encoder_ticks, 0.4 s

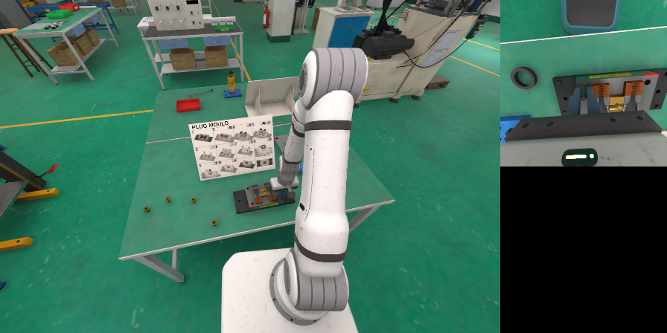R joints 6 34 134 0 11 -13, 429 -36 875, 1 0 -100, -13 99 0, 11. Torso joints 574. Base. Camera 1 144 1601, 64 -5 -76, -8 -100 0
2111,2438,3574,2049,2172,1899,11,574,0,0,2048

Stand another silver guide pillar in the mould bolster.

2112,2438,3573,2050,2172,1899,26,574,0,0,2048
